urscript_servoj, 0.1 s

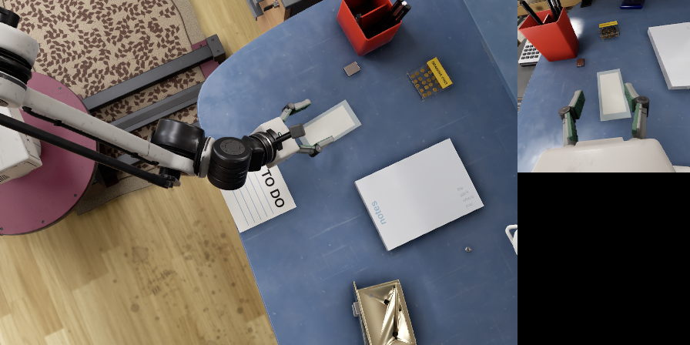R joints 40 43 147 46 56 119, 715 -376 800, 81 9 -57, 11 -99 -1, 76. Torso joints 186. Camera 465 -599 2202, 7 13 -99, 91 -42 1
servoj([0.6917, 0.7423, 2.5672, 0.7999, 0.9693, 2.0809])
rq_move(101)
set_torso([0.186])

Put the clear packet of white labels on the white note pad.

servoj([0.6796, 0.7738, 2.5684, 0.7969, 0.9572, 2.0881])
